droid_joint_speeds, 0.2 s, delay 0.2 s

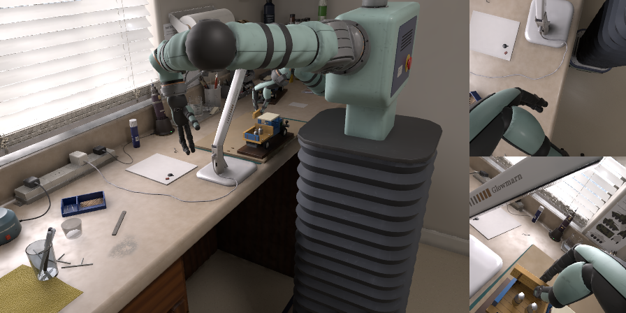R joints 27 21 -49 132 50 -129 114, 349 -29 166, 7 20 -98, 100 -3 6, 0, tips 13 30 104, 14 45 105, 6 37 53. L joints 68 89 -76 113 134 -114 45, 300 399 231, -71 41 -57, -49 29 82, 81, tips 13 10 103, 18 -89 104, 3 -90 105. Torso joints 409. Base. Camera -274 1112 612, 49 -76 -43, -85 -52 -4

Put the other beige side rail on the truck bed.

[-0.07, 0.29, -0.38, -0.16, -0.46, 0.62, 0.02, 1.00, 0.000, 0.000, 0.000, 0.000, 0.000, 0.000, 0.000, 0.000, 0.000, 0.00, 0.00, 0.00, -0.01, 0.01, -0.01, -0.01, 0.00, 0.000, 0.000, 0.000, 0.000, 0.000, 0.000, 0.000, 0.000, 0.000, -0.003, 0.000, 0.000, 0.00]
